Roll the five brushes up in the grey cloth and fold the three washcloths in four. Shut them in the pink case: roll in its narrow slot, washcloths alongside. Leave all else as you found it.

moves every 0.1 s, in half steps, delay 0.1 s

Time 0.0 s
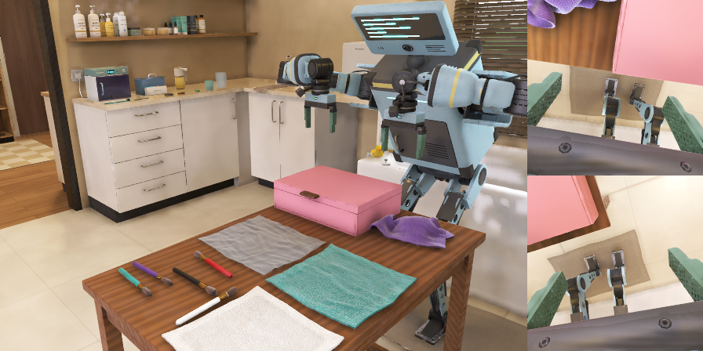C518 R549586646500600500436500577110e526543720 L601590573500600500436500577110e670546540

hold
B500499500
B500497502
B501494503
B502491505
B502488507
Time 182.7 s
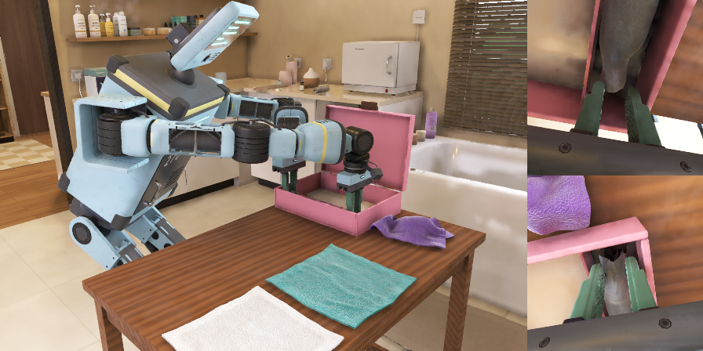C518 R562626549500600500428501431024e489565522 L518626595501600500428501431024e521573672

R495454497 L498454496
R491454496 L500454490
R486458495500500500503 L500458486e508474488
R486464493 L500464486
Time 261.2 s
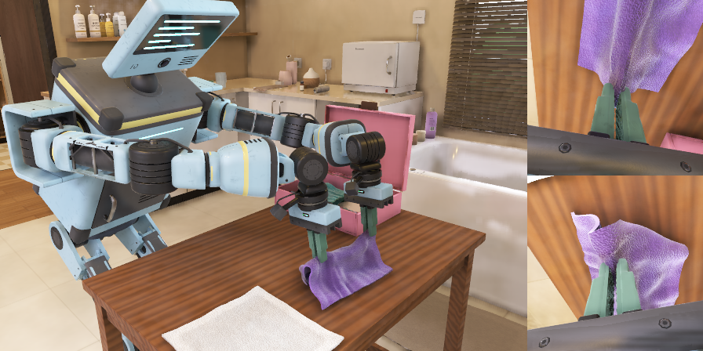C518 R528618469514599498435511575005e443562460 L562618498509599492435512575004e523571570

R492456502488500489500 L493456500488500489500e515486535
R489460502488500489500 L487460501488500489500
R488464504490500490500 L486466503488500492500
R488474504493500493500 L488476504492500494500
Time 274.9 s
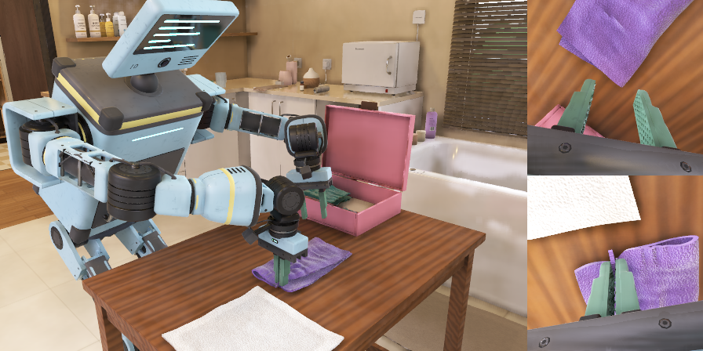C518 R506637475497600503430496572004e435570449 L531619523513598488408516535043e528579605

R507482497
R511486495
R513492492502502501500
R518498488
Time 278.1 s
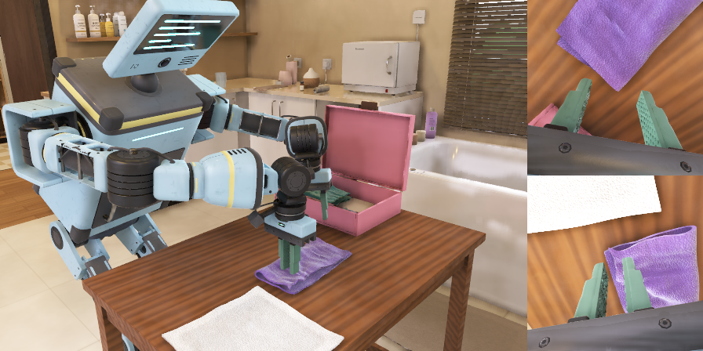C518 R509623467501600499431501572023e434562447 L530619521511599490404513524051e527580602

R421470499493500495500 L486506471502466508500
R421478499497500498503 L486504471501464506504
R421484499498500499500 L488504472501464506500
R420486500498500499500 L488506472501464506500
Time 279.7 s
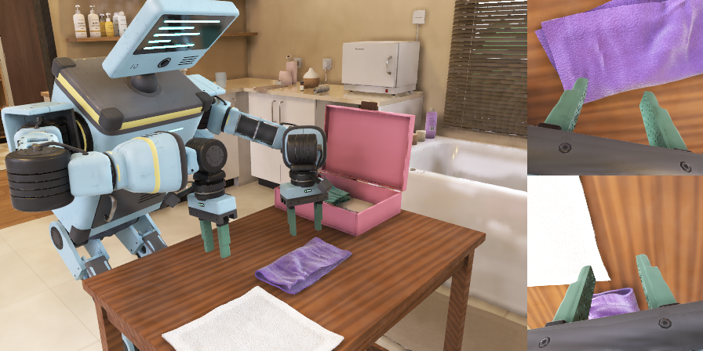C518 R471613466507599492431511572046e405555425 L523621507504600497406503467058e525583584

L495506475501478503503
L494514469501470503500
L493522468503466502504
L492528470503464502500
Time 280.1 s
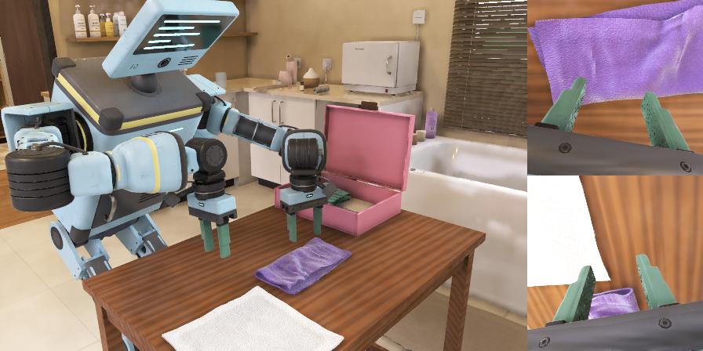C518 R471613466507599492431511572046e405555425 L522624502503600499413501451063e523584579

L494536474501466503500
L496546478501468503500
L498550482502472501500
L496548488500482500500
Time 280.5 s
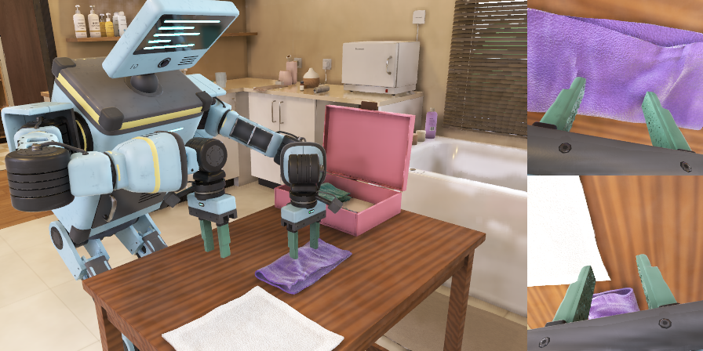C518 R471613466507599492431511572046e405555425 L521632497500600501428501431063e519588573

L499536494500490500500
hold
hold
hold
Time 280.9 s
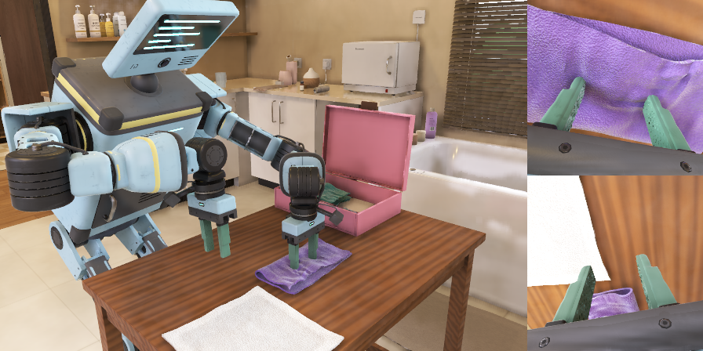C518 R471613467507599492431511572046e405555425 L521638496500600501433501426063e517592571

hold
L500504500
L500506500
hold
L500506500
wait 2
L500508500
hold
L500506500500500500490
L500506500500500500490
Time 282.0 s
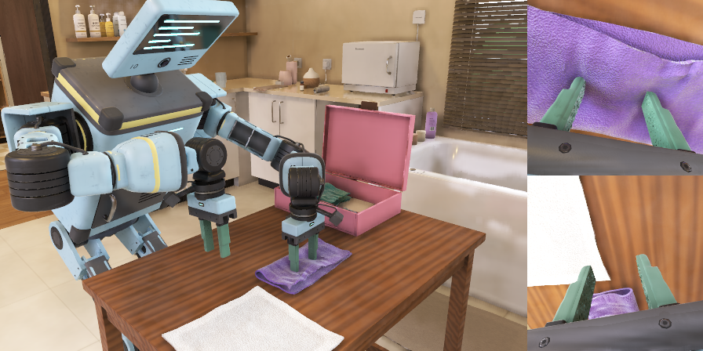C518 R471613467507599492431511572046e405555425 L521638496500600501433501426063e517592572

hold
L502508501
L502508501500500500490
L502508501500500500490
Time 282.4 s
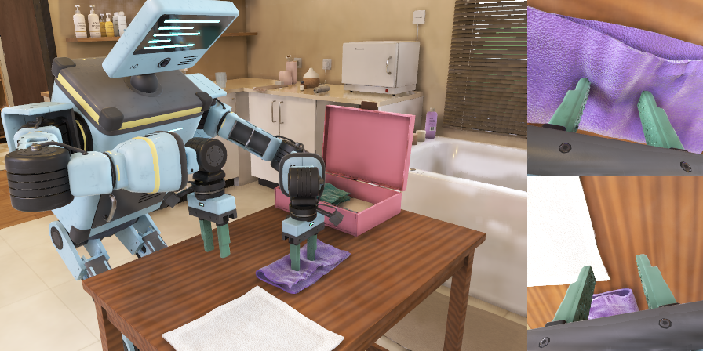C518 R471613466507599492431511572046e405555425 L521638495500600501433501426053e517592572

hold
hold
L501508503500500500491
hold
L501508503503500499490
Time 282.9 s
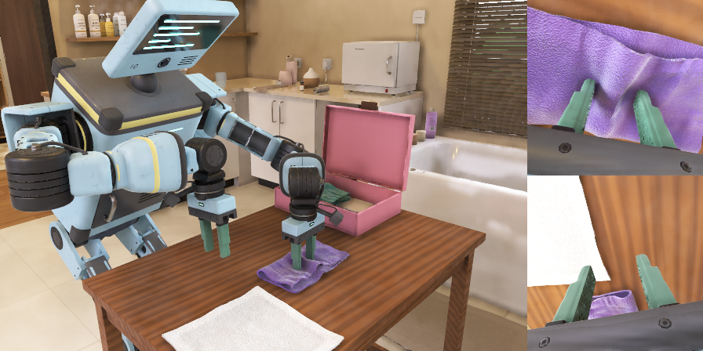C518 R471613466507599492431511572046e405555425 L521638495500600500433500426035e517592572

hold
hold
hold
L501508503500502500490
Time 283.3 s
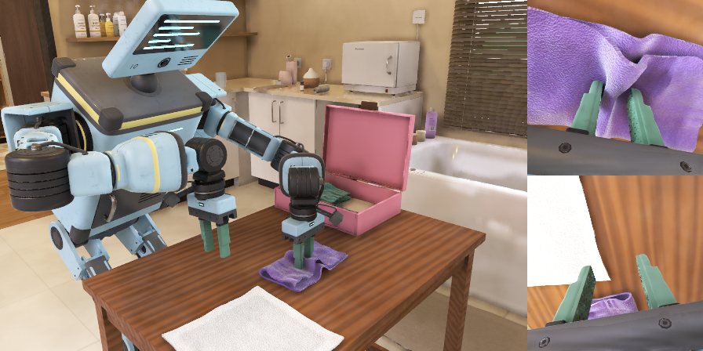C518 R471613466507599492431511572046e405555425 L521638495500600501433501426028e517592572

hold
hold
hold
L502508501502500501490
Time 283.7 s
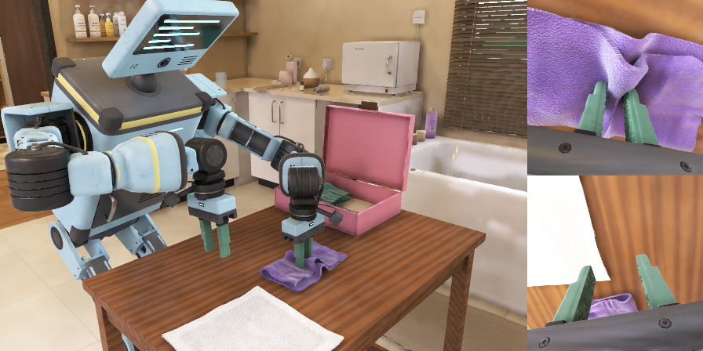C518 R471613466507599492431511572046e405555425 L521638495501600500432500426020e517592572

L501508503502500501490
L499508502500500500493
L502508501500500500493
L502508501502500501493
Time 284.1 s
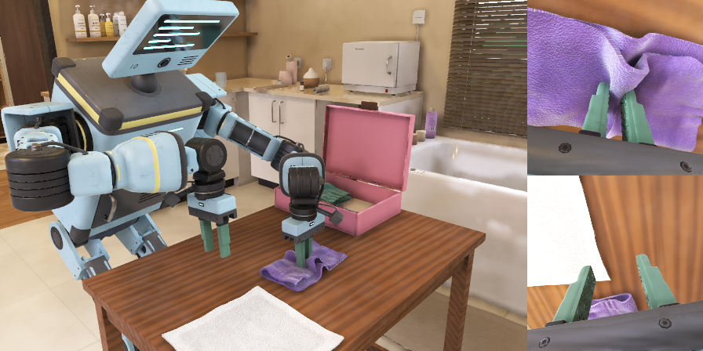C518 R471613467507599492431511572046e405555425 L521638495500600500433500426014e517592572

hold
hold
L499508502500502500494
L499508502500502500494
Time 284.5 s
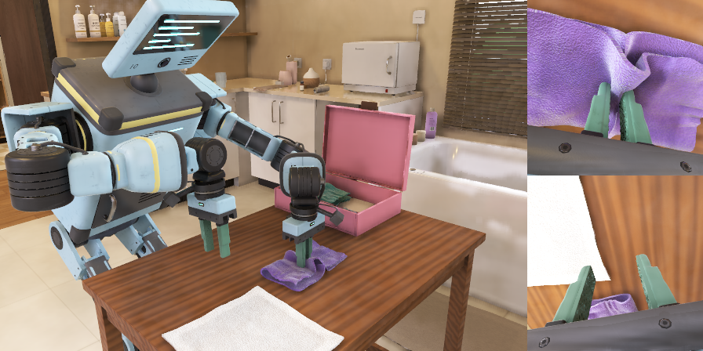C518 R471613467507599492431511572046e405555425 L521638495500600501433500426010e517592572

L500508500500500500495
L500508500500500500495
L500508500500500500495
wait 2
L498494499
L498478499502502501500
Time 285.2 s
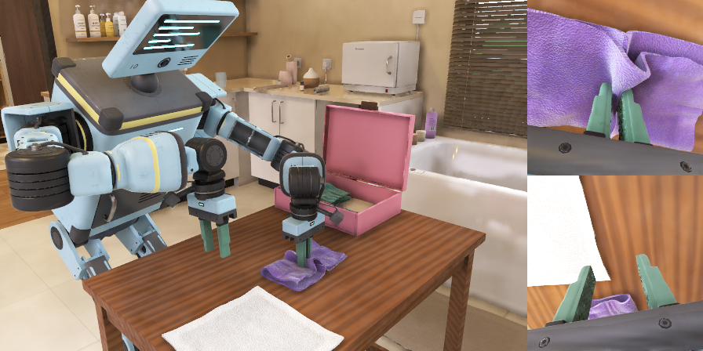C518 R471613467507599492431511572046e405555425 L521638496500600500433500426009e517592572

L500460500
L500446500
L500440500e512466496
L502440501500498500500e518450498
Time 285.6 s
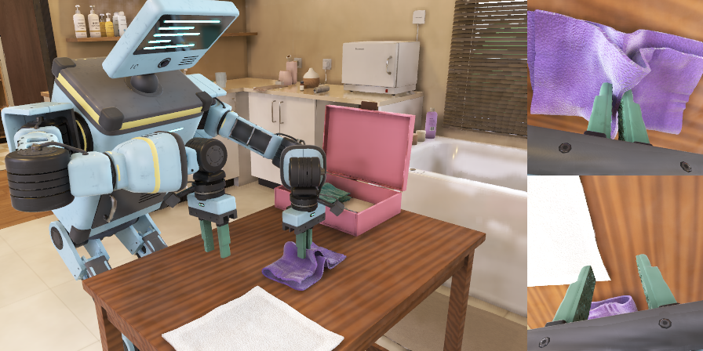C518 R471613466507599492431511572046e405555425 L521630495500600501432500426009e518589571

L503440502e522438503
L504440501500496500500e518442503
L508442503498490499500e515446503
L509444504498484499500e513450506
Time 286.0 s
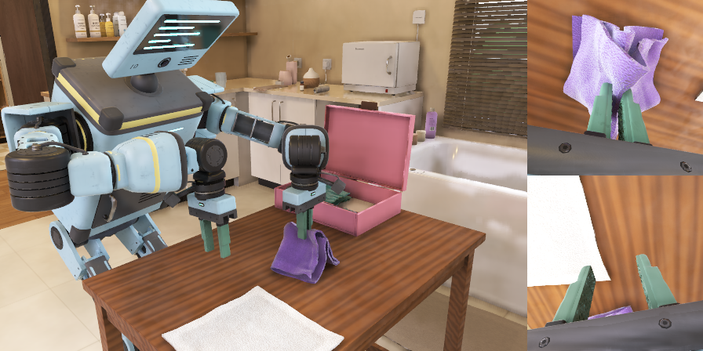C518 R471613466507599492431511572046e405555425 L522617496500600500434500425009e522577571

L513450506498482499500e512454508
L516458509500484500500e510458510
L514466507500488500500e507468507
L511474505500490500500
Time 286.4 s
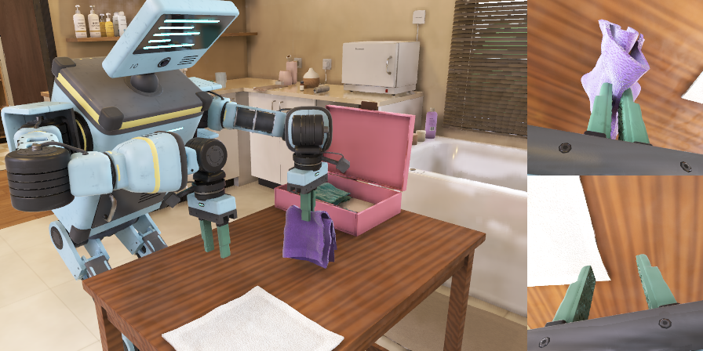C518 R471613466507599492431511572046e405555425 L524607497501600499443500418009e525567573

L505488503
hold
hold
hold
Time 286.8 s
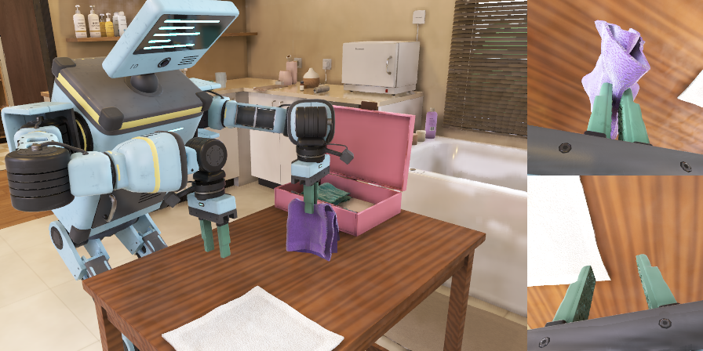C518 R471613466507599492431511572046e405555425 L525603498501600499446500416009e525565573

hold
hold
hold
hold
